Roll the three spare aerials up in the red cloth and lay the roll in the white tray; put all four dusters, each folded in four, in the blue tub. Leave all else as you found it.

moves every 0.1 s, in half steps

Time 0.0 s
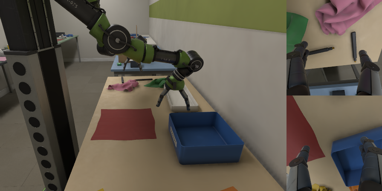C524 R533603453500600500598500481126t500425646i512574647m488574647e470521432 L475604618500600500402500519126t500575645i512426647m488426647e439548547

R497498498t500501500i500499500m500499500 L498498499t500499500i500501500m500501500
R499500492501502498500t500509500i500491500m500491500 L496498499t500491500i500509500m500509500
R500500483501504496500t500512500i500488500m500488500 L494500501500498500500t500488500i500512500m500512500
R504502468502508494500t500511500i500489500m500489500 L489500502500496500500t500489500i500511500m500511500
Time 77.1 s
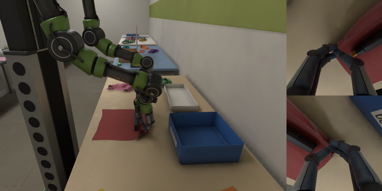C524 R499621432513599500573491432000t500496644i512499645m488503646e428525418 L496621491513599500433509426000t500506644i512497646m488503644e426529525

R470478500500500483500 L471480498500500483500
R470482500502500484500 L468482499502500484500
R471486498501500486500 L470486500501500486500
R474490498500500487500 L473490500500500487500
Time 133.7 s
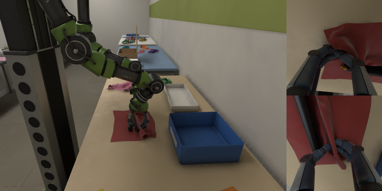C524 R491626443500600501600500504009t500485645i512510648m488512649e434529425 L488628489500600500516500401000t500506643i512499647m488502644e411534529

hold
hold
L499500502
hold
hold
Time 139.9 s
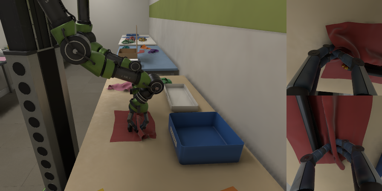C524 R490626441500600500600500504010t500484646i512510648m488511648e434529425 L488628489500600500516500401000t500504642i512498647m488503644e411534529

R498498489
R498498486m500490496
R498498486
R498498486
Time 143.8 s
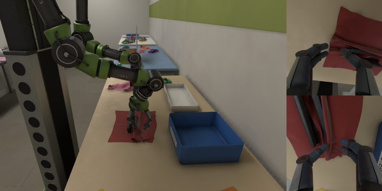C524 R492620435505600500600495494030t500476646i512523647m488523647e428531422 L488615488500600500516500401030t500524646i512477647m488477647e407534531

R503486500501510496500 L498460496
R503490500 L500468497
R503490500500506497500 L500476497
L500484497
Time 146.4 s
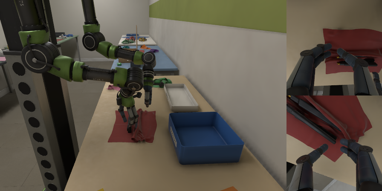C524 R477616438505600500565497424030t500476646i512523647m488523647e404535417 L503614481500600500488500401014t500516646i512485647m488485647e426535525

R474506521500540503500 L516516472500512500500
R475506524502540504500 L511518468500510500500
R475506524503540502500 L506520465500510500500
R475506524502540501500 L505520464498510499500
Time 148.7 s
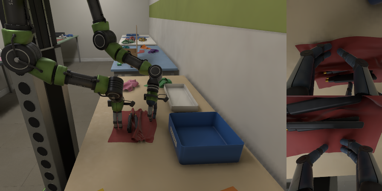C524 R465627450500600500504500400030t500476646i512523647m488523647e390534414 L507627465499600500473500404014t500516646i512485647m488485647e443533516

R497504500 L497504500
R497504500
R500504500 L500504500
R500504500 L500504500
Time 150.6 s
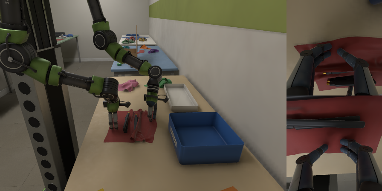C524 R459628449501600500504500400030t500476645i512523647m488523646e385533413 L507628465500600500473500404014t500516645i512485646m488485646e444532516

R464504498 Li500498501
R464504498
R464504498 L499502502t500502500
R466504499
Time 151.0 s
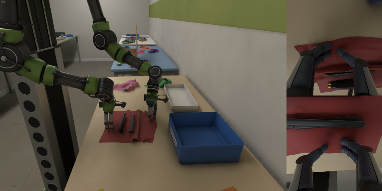C524 R454628449501600500504500400030t500476645i512523647m488523646e381532411 L507628465500600500473500404014t500515645i512485646m488485646e444532516

R470504500m500501501 L499504502
R473504500 Lt500502501
R478504499
R481504498m500502501
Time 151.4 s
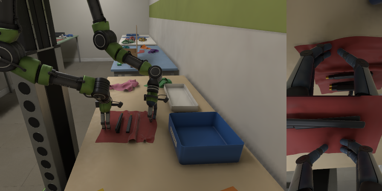C524 R450628449501600500504500400030t500476645i512523647m488522646e378532410 L507628465500600500473500404015t500516645i512485646m488485646e444532516

Ri500501500
hold
hold
hold
R496498499t500505500i500495500m500496500 L496492502500504500500t500509500i500490501m500493500
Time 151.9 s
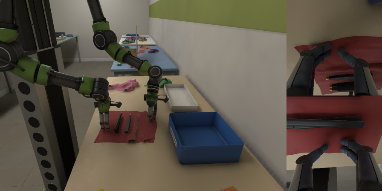C524 R449628449501600500504500400030t500476645i512523646m488522647e377531410 L508628465500600500473500404015t500517646i512485646m488485646e444532516

R494490498 L496480502500506500500t500511500i500488501
R494480498 L497462500500510500500t500509500i500488501
R497468498t500510497i500492498m500492498 L497446500501512498500t500501500i500498500
R497458498t500519492i500485495m500484495 L489446502501520498500i500502499
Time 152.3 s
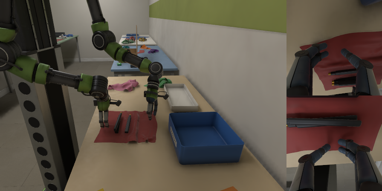C524 R449625449500600500504500400014t500484644i512516646m488516646e375531409 L507622465500600500468500405032t500525646i512474647m488478646e442533517

R498452493t500499500i500500501m500501500 L479452502500526500500t500497500i500504499
R496456479500502500500t500493503i500505502m500505502 L470466500500534500500
R496464462500504500500 L463480500500538500500
R495476446 L458490499500540500500
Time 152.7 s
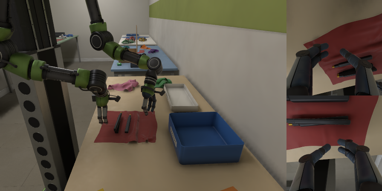C524 R448618445500600500503500400018t500482645i512517647m488517647e371530410 L503617465500600500450500413029t500523646i512477647m488478646e439534518

R494486438500506500500 L457492497500540500500
R494492435500506500500 L456492499500540500500
R494496435499506502500 L456492499500540500500
R492496434497506500500 L454494501500540500500
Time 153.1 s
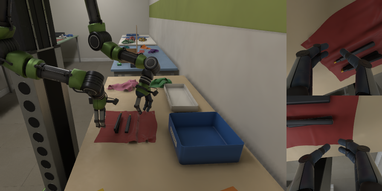C524 R448616434500600501500501400020t500481646i512518647m488518647e368529417 L495615465501600500432500427029t500523646i512478647m488478646e436534519

R495496434497506500500 L456494499500540500500
R495496434498506499500 L454494495499540502500
R495496434500506500500 L450496493499540502500
R495496434500506500500 L447498487500540500500
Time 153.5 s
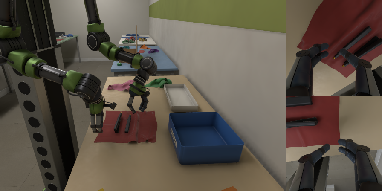C524 R447616423500600501496501400020t500481646i512518647m488518647e368528426 L488615464500600499417500444029t500523646i512478647m488478646e434534519

R494496435499506502500 L443500482500540500500
R493496440497506500500 L442500477500540500500
R494498458 L445500476500538500500
R497498478 L459500484502528501500
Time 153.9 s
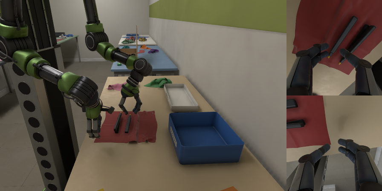C524 R446615414500600500493500400020t500481646i512518647m488518647e372529432 L479615460501600500407500464029t500523646i512478647m488478646e431535519

L476500492
R498498499500500500500
hold
hold
hold
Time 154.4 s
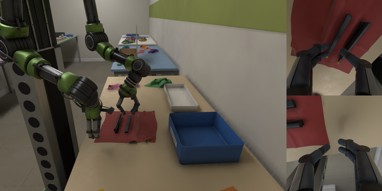C524 R446615413500600500493500400020t500481646i512518647m488518647e373529432 L477615460500600500405500468029t500523646i512478647m488478646e431535519

hold
hold
R499500502
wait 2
L498498499
R498500499 L500498497 B499500501
hold
R498500499
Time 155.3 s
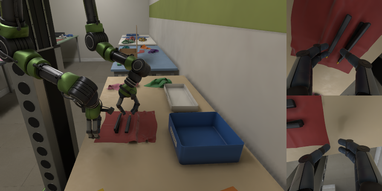C524 R446615413500600500493500400020t500481646i512518647m488518647e373529432 L477615459500600500405500468029t500523646i512478647m488478646e431535519

hold
hold
hold
B494502508
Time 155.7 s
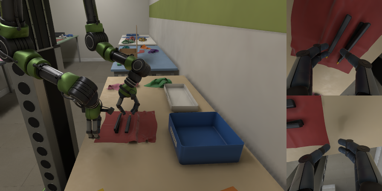C524 R446615413500600500493500400020t500481646i512518647m488518647e373529432 L477615459500600500405500468029t500523646i512478647m488478646e431535519

B483505524
B470508542
B462510554
B459511558
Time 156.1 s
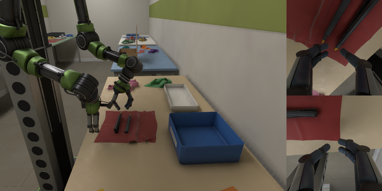C524 R441615427500600500507500400020t500481646i512518647m488518647e367529435 L466615476500600500410500456029t500523646i512478647m488478646e415535528

B462510553
B471507540
B485503522
hold
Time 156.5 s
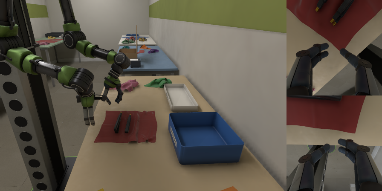C524 R434615437501600500517500401020t500481646i512518647m488518647e360529438 L454614489500600500415500447029t500523646i512478647m488478646e397535535

hold
hold
hold
hold
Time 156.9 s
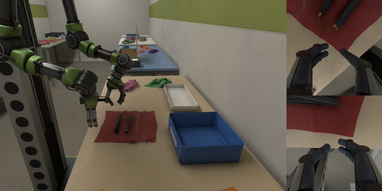C524 R437616436500600500516500401020t500481646i512518647m488518647e361529437 L457615488499600500415500447029t500523646i512478647m488478646e398535535

hold
hold
hold
hold
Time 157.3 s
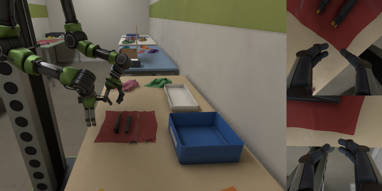C524 R436615436500600500516500401020t500481646i512518647m488518647e361529438 L456615488500600500415500447029t500523646i512478647m488478646e397535535

hold
hold
hold
R497498500 L497498500
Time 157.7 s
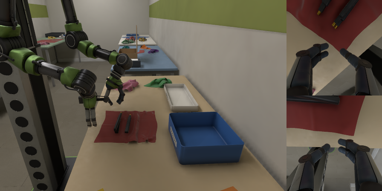C524 R437615436500600500516500401020t500481646i512518647m488518647e361529438 L456615488500600500415500447029t500523646i512478647m488478646e397535535

R507494498 L498492496500502500500
R516490495500502500500 L499484492500504500500
R532482491 L501470486500508500500
R542476487500504500500 L501462478500512500500
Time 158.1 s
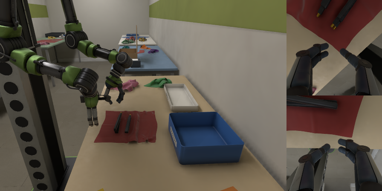C524 R440614435500600500516500401020t500481646i512518647m488518647e363530437 L456612486500600500414500449029t500523646i512478647m488478646e398534535

R554470481500506500500 L503456470500516500500
R563464473500508500500 L504456461500522500500
R567462458500512500500 L507466450500526500500
R566462439500518500500 L509478444500530500500
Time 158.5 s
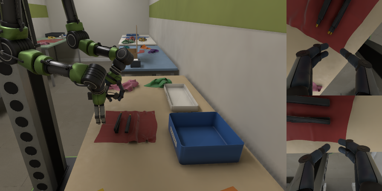C524 R450608430500600500511500401020t500481646i512518647m488518647e370532436 L457605480500600500408500460029t500523646i512478647m488478646e401534532

R559466425500524500500 L512486441500532500500
R552470414498526499500 L513490440500532500500
R543470410498528499500 L511492438500532500500
R535472406498530499500 L510492440498532499500
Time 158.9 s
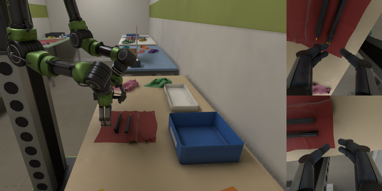C524 R459603416500600500496500400020t500481646i512518647m488518647e380534436 L459604470500600501403500478029t500523646i512478647m488478646e408532525

R525472404500532500500 L510492440498532499500
R515474401500532500500 L511492443500532500500
R505476406499532502500 L511494446500530500500
R499478414497528500500 L510494450500526500500
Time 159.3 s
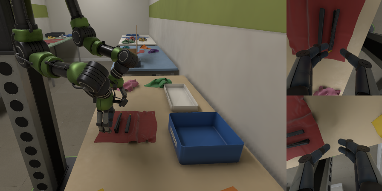C524 R462599400500600501477501403020t500481646i512518647m488518647e387535434 L462603460500600500400500495029t500523646i512478647m488478646e415528517

R500482427497524500500 L507494458500522500500
R497484440498520499500 L505494466500518500500
R497488455500516500500 L504496475500514500500
R497490468500512500500 L503498482498510499500
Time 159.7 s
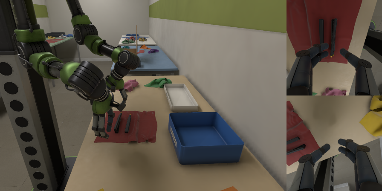C524 R462597390500600500467501406020t500481646i512518647m488518647e391535431 L463603454500600501400500506029t500523646i512478647m488478646e419525511

R497494480 L503498490498506499500
hold
hold
hold
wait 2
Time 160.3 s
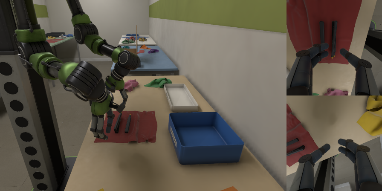C524 R462597388500600500465500406020t500481646i512518647m488518647e392535430 L463603453500600500400500507029t500523646i512478647m488478646e420524509

hold
R499508502e500510500 L499508502e501508498
R499524502e500526500 L499524502e501524498
R498544503e500542500 L498544503e504540498
R498558503e500550500 L499558502e505548496
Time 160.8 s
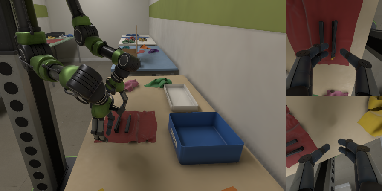C524 R462600388500600500465500406020t500481646i512518647m488518647e392538430 L463606453500600500400500507029t500523646i512478647m488478646e420527509

R498562503e500554500 L499562502e505550496
R499558502e500554500 L497558500e502552497
R497552500e500554500 L496554502e501552498
R497542500e500554500 L496544502e500554500
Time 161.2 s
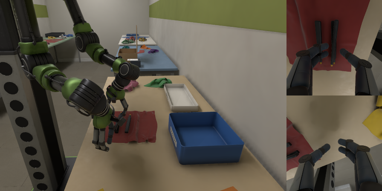C524 R462610388500600500465500406020t500481646i512518647m488518647e392547430 L463616453500600500400500507029t500523646i512478647m488478646e421535509

R497528500e500544500 L498530503e499546502
hold
hold
hold
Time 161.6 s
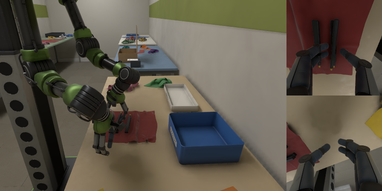C524 R462614388500600500465500406020t500481646i512518647m488518647e392553430 L463620453500600500400500507029t500523646i512478647m488478646e420541509

hold
L499504502
L500508500
L500514500
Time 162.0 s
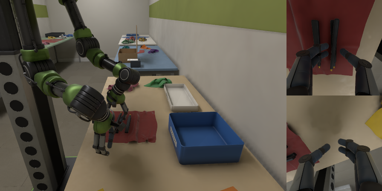C524 R462614388500600500465500406020t500481646i512518647m488518647e392553430 L463621453500600500400500507029t500523646i512478647m488478646e420541509

L500516500
L499516502
L499514502
hold
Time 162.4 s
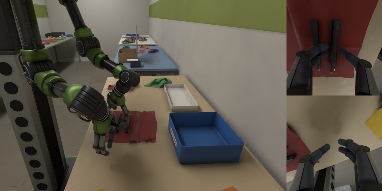C524 R462614388500600500465500406020t500481646i512518647m488518647e392553430 L463624453500600500400500507029t500523646i512478647m488478646e421540508

hold
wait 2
Lt500495500i500505500m500505500
hold
Lt500495500i500505500
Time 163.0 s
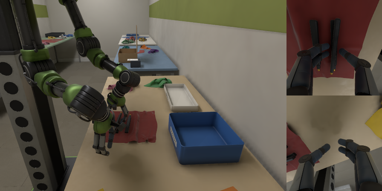C524 R462614388500600500465500406020t500481646i512518647m488518647e392553430 L464624453500600500400500507022t500520646i512481647m488481647e421540508

Lt500495500i500505500m500505500
Lt500495500i500505500m500505500
Lt500495500i500505500m500505500
Lt500494500i500505500m500505500
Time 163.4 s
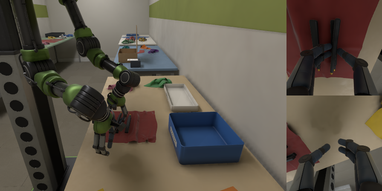C524 R462614388500600500465500406020t500481646i512518647m488518647e392553430 L463624453500600500400500507012t500514646i512486647m488486647e421540508

Lt500494500i500505500m500505500
Lt500498499i500502499m500501499
Lt500494497i500505498m500504498
Lt500490495i500508497m500507497
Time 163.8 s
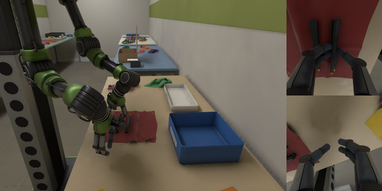C524 R462614388500600500465500406020t500481646i512518647m488518647e392553430 L463624453500600500400500507009t500513646i512487647m488487647e421540508

Lt500489495i500508497m500509497
Lt500489495i500509496
hold
Lt500490496m500509497
